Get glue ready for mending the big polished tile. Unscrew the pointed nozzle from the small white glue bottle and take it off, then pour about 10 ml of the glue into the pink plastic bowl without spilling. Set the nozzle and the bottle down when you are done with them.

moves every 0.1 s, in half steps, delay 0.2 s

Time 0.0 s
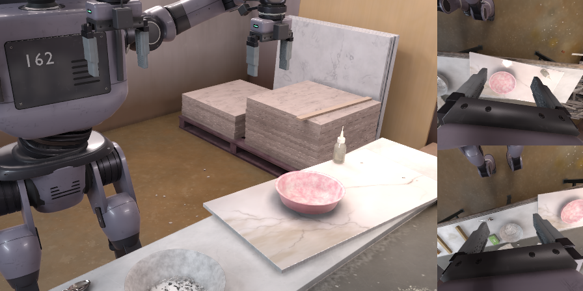C525 R452565475500600500582500557094e389523442 L533581536501600501582499557094e511544602

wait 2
L505502498499500497500
L514504496498500495500
L524508493496500491500
L535510490494500485500
L543512487494500481500e500498500
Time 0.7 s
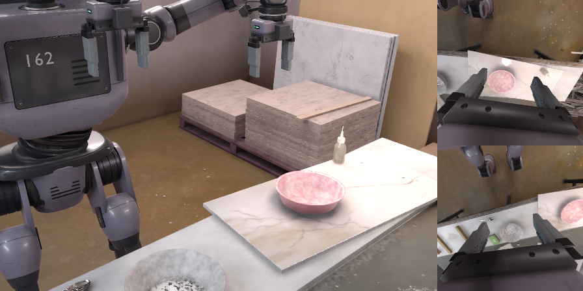C525 R452565475500600500582500557094e389523442 L536582535505600499582497557094e511544602

L552512488495500477500e497494501
L562510486492502473500e499500502
L572508485492504468500e502506501
L581506485492506464500e500500500
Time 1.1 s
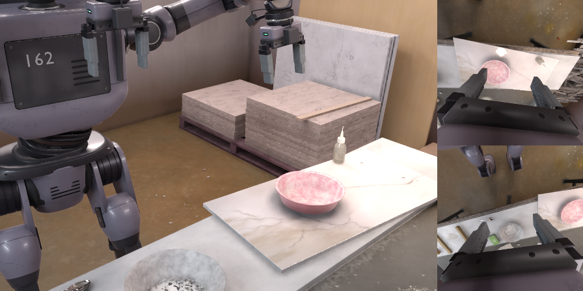C525 R452565475500600500582500557094e389523442 L545584533518598495581488557094e511544602

L586504485494510460500e500502500
L590496486496514454500e500502500
L593490485497518451500e502506501
L592482482501522448500e502506501
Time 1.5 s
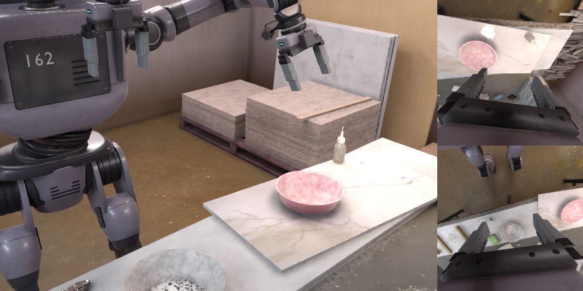C525 R452565475500600500582500557094e389523442 L564585529546588488578466553094e511544602

L589478480505526446500e502506501
L581474478508532445500e499502502
L572470473511538442500e499502502
L561466468517544441500
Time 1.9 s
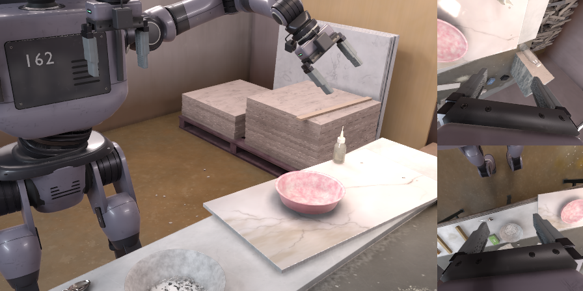C525 R452565475500600500582500557094e389523442 L583581525573565478568437537094e511545602

L546464462525550438500
L532464458529554438500
L518468455535558437500
L504472455543560435500
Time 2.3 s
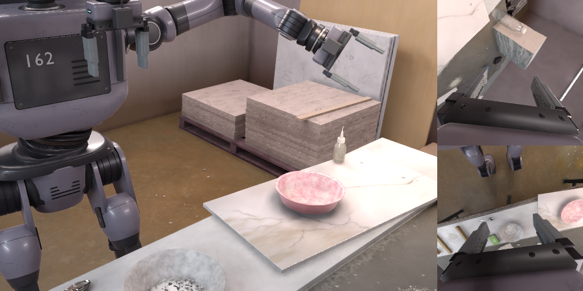C525 R452565475500600500582500557094e389523442 L593575519584538461545411509094e512546602

L494480458550562429500
L484488462555564425500
L475500466562564420500
L470514472567562416500
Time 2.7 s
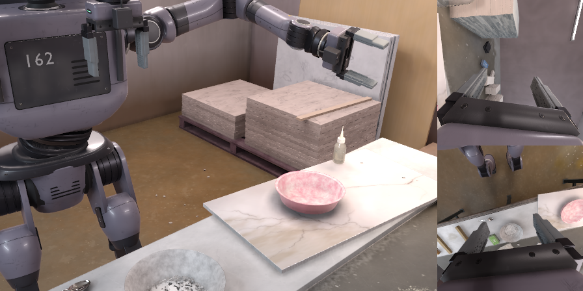C525 R452565475500600500582500557094e389523442 L593569508570514430484408465094e512550604

L468532480567562416500
L466548488568562419500
L466564495569562419500
L469578506568562426500
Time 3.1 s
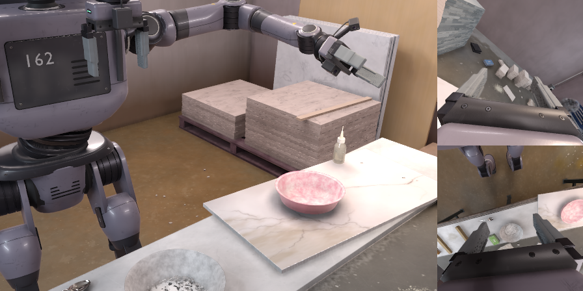C525 R452565475500600500582500557094e389523442 L586575504543519412420462453094e513559604

L473588520568562430500
L478592531569562437500
L483592543568562444500
L489586553565560452500e512518482
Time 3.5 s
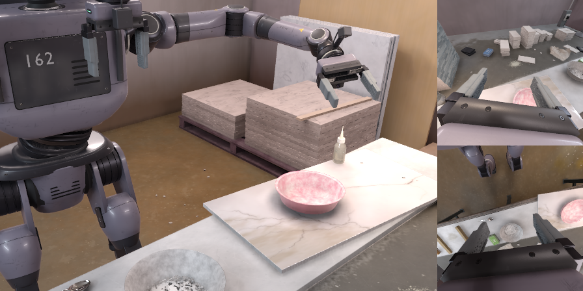C525 R452565475500600500582500557094e389523442 L581590506522543413403520485094e514562602

L493580562563560460500e513514480
Re500498500 L496568569561558468500e513506477
L501558573557554475500e514504478
L504544575555550480500e513502480
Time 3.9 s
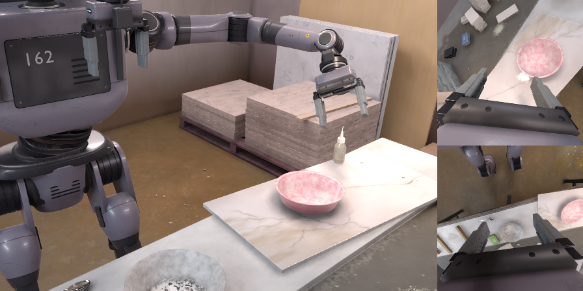C525 R452565475500600500582500557094e389522442 L580610519508578438425546548094e517567597

L504532575552544485500e512502479
L504520571546538491500e510500482
L505512566541534495500e511498481
L504504559536530497500e509498484
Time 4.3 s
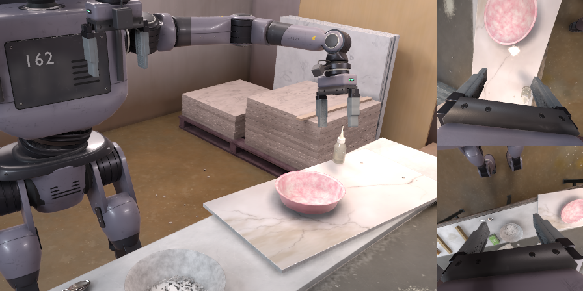C525 R452565475500600500582500557094e389523442 L581617535503595469452528583094e519567593

L503500552532524499500e504498489
L502498542527518501500e504498489
L501496532520514502500e506498489
L500496525515510501500e503496495
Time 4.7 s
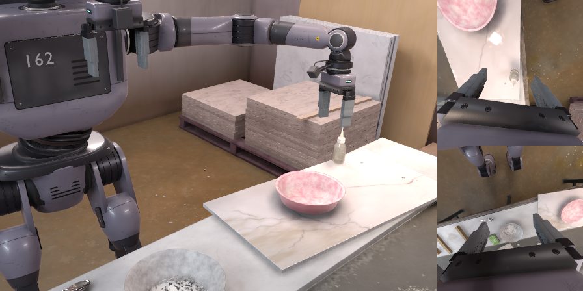C525 R452565475500600500582500557094e389523442 L582618545501600490467510594094e520566590

L500496516511506501500
hold
hold
hold
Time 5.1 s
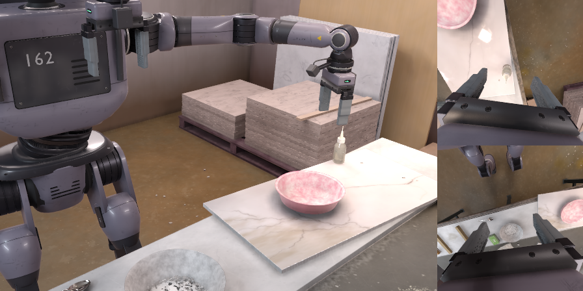C525 R452565475500600500582500557094e389523442 L582617550500600500474500596094e521566589

R504508500505506498500 L514510503500500500460
R512516500512510495500 L527520506500500500460
R517526498518516492500 L533532507500500500460
R521530500524520490500 L533538507
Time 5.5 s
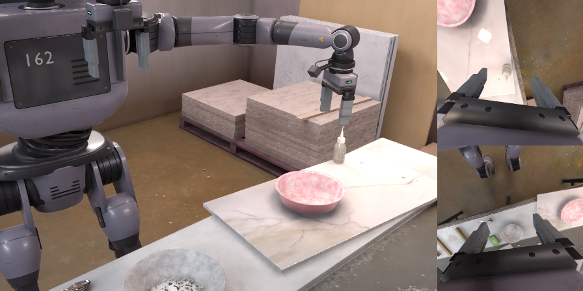C525 R453566475501600503584498555094e389523442 L584618551500600500474500596094e521566588

R523532499526524489500 L527544506498500499460
R525534500526524489500 L519548503
R524534497526524489500 L510546503
R523532499525522488500 L504540500
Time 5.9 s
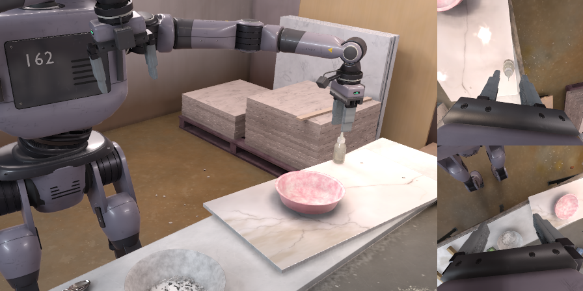C525 R458572475510598519590483540094e388529436 L590627552500600500474500596043e524569580

R519526499521518491500 L502534501
R514518499516514493500 L500526500
R507510499 L500514500
R503504499503502499500 L500504500
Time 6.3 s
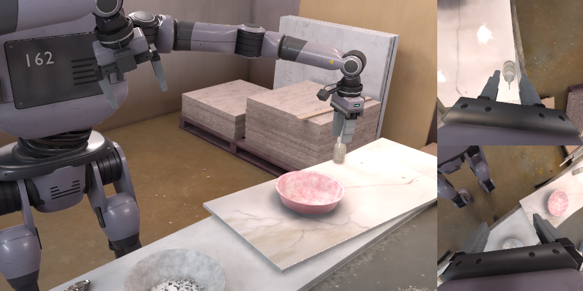C525 R462579475521592534593471521094e384538429 L591636552500600499474500596043e524572577

hold
hold
L499498497
L499496493500500500460
L501496494500500500460
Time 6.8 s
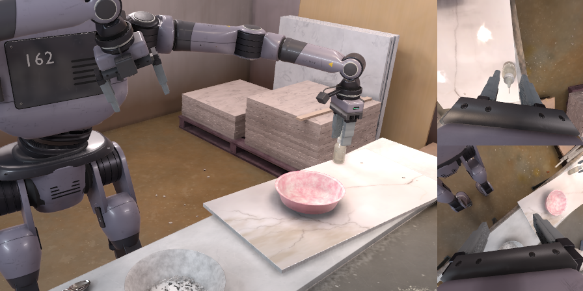C525 R463580475522591535593470520094e384539429 L591636552500600499474501596043e524572577

L501498498500500500460
L500500500
hold
L500500500500500500480
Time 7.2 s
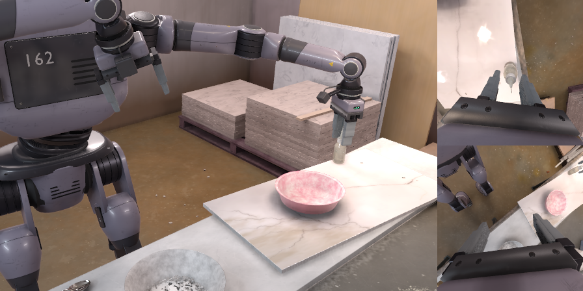C525 R463579475522591535593470520094e384539429 L591636551500600499474501596043e524572577

hold
hold
hold
hold
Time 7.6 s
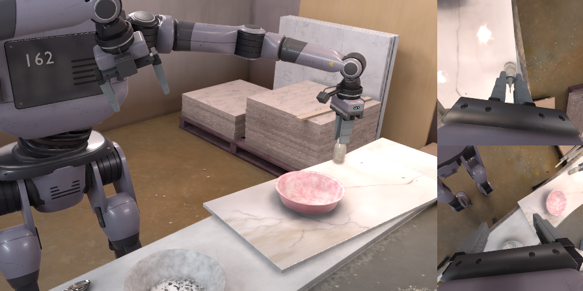C525 R463579475522591535593470520094e384539429 L591636551500600499474501596020e524572577

hold
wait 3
R504506500505506498500 L500488500
R510514499512512495500 L500476500
R516524495518518492500 L498458499
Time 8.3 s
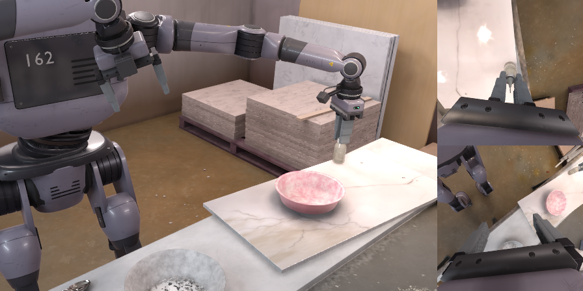C525 R463579475522591535593470520094e384539429 L591636551500600499474501596020e524572577

R523528496522520489500 L499448497
R524530497524522490500 L501440498
R523528496524522490500 L501440498
R518524496521518491500 L500446500
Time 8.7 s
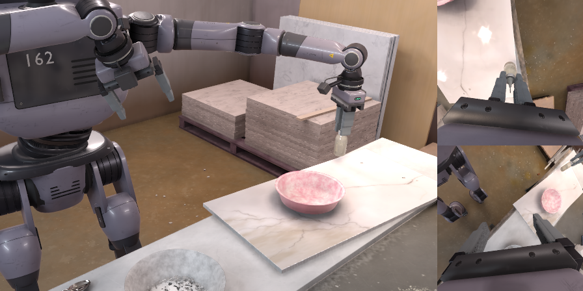C525 R467584474532584543593463503094e381547425 L591626551500600499474501596020e524569578

R514518499516514493500 L500458500
R507510499509508496500 L500478500
hold
hold
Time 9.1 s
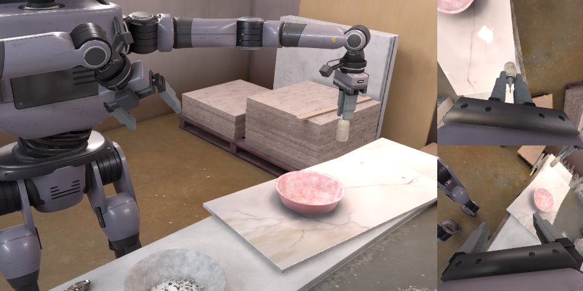C525 R470589474542576549590459487094e379552422 L591616551500600500474500596020e524566578

hold
R507506499505504498460 L485500485500510500500
R513514498512510495500 L470496467500522500500
R519522494518516492500 L452494451499532502500
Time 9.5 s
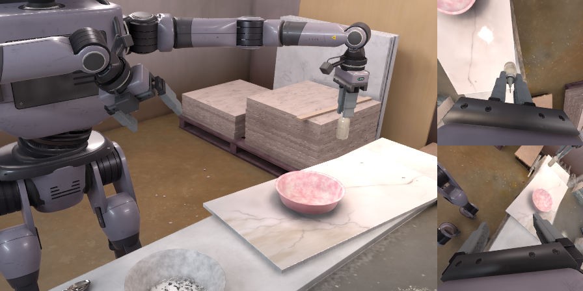C525 R470589474543575550590459485094e379553422 L591616551500600500474500596020e524566578

R522526494521520491500 L440494439499536502500
R523530495525524491500 L432494433500538500500
R523530495526524489500e484538491 L428492428499540502500
R524532493527526488500 L425492425499542502500
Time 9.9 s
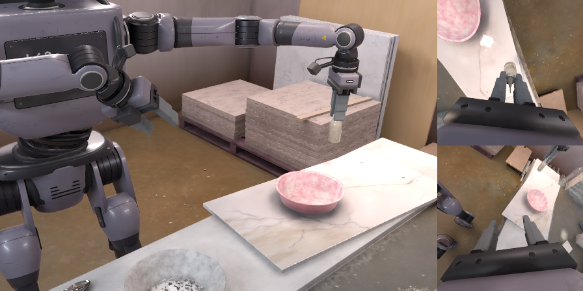C525 R475594473553565554584457468054e376561420 L580615540500600500498500600020e523566584

R527530492527526488500 L426494423499540502500
R527532492527526488500 L426494423499540502500e508494482
R526532489527524488500 L428492424499540502500
R525532491527524488500 L427490426500540500500
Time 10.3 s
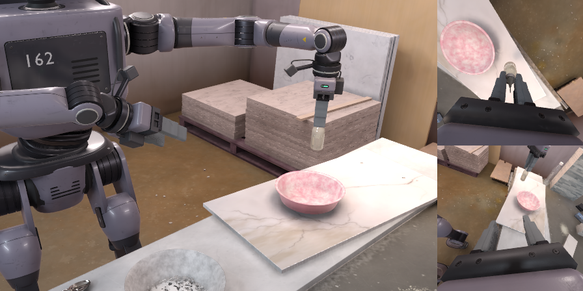C525 R480601471569549554573459444054e374571419 L564613524500600500527500596020e523566582

R526530489527526488500 L425492425500540500500
R525530491526526489500 L425494425499540502500
R525530488526524489500 L428494424499540502500
R525532488527524488500 L426494423499540502500
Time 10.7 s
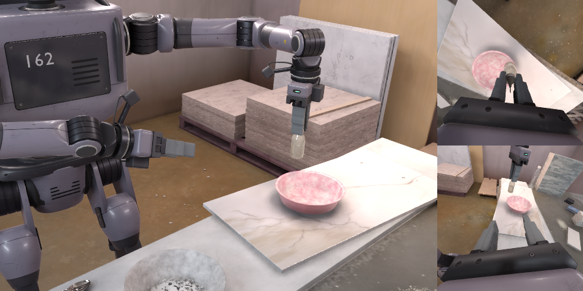C525 R486608469582532548557467425054e373581421 L548611508500600500554500584020e525566574

R524534486527526488500 L425492425500538500500
R523532487526526489500 L427492426500538500500
R524530490526524489500 L427492426499540502500
R523530487526524489500 L427492426499540502500
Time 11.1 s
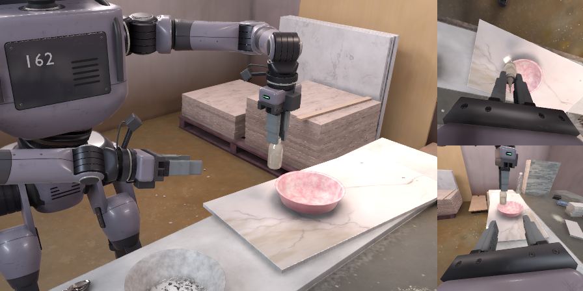C525 R490614467591518538542478412054e373591424 L533610494500600500574500567020e526567565

R520530488524522490500e492596564 L427492426499540502500
R516524491519518490500e491590570 L429494429500540500500
R511520492516514493500e493576567 L434494434498538499500
R506510494508508498500e497544539 L448496446497532501500
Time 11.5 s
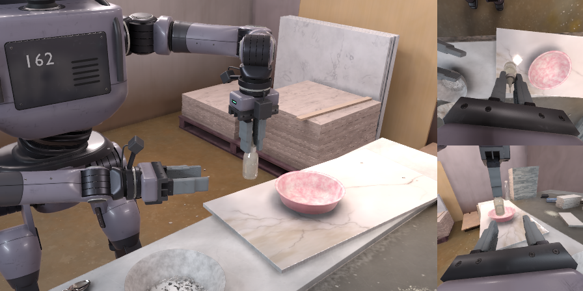C525 R495620465597505524525493403054e373607434 L518608478500600500590500543020e525567549

L462496461499526502500
L479498479
L492500493500504500500
L500500500
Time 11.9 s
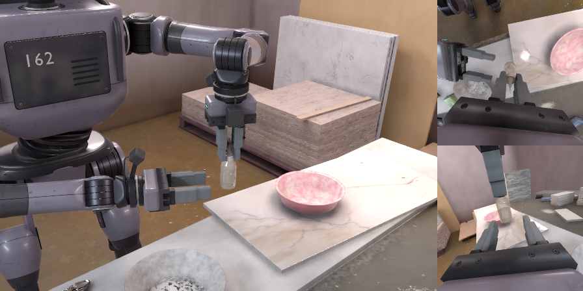C525 R497622464598501518518499402054e372616442 L505607466500600500598500518020e521566535

hold
R503500499501500498493
R510500503
R520504509
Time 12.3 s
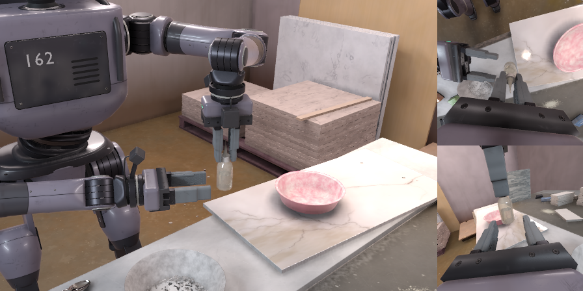C525 R497622464598501518518499402054e372617443 L505607466500600500598500518020e521566535

R531504510
R536508513
R541508513
R541508513500502500500
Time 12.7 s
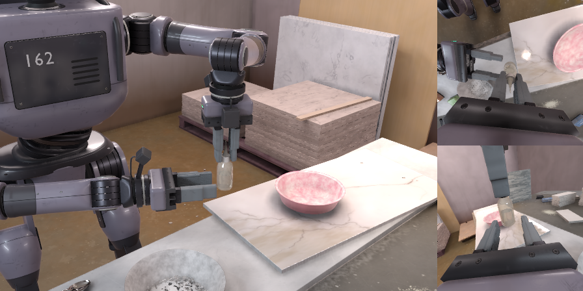C525 R502623465598500518518500402047e376622452 L505607466500600500598500518020e521566535

R533506511
R525504509
R513502505
R505502503
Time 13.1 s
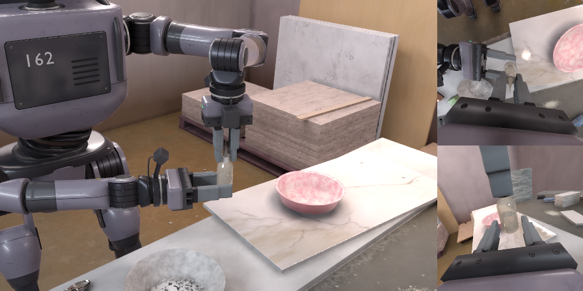C525 R509624468598500517517500402047e384623460 L505607466500600500598500518020e521566535

hold
R500500500500500500480
hold
hold
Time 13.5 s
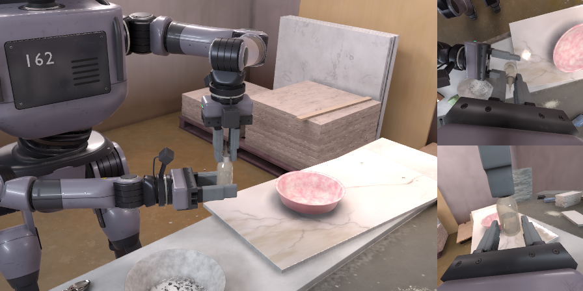C525 R511624468598500517517500402047e384623461 L505607466500600500598500518020e521566535

hold
hold
hold
hold
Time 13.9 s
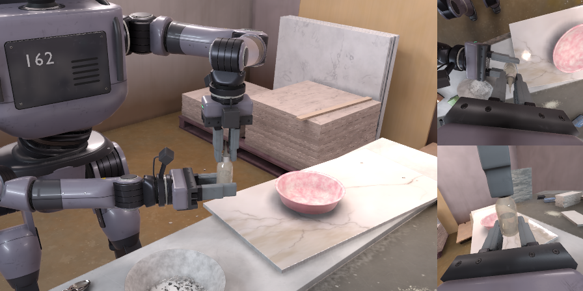C525 R511624468598500517517499402034e384623461 L505607466500600500598500518020e521566535

hold
L501500498498470499500
L501500498499438497500
L501500498499414497500
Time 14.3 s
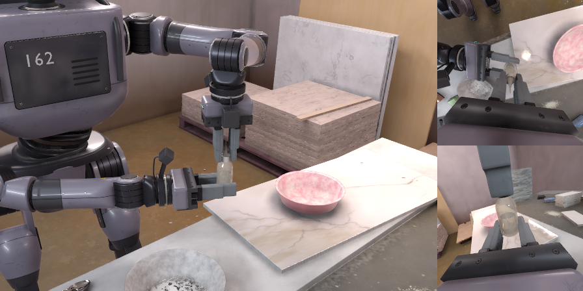C525 R511624468598500517517500402034e384623461 L505607466500600500598500520020e521566535

L501500498499398497500
R500500500500502500500 L501500498499392497500
L501500498499394497500
L501500498499394497500
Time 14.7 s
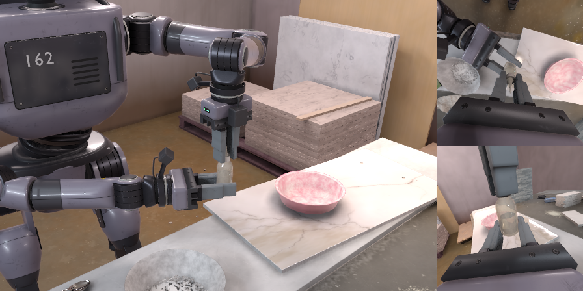C525 R511624468598500518518500402033e384623461 L505607466500600500567500575020e521567535

L501500498499394497500
L501500498499394497500
L500500500499396497500e502492501
L500500500500396496500
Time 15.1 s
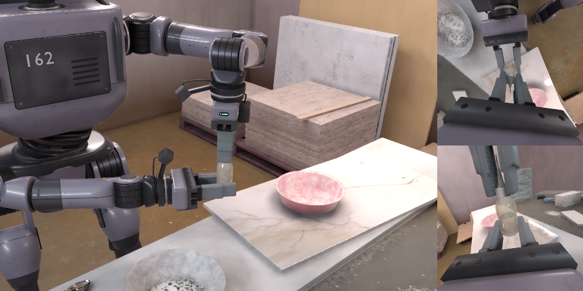C525 R511624468599500517517500401033e384623461 L505607466499600500496500600020e521567535

R501500503 L501500498500394496500
L501500498501394498500
L501500498501394498500
L500500500499394497500
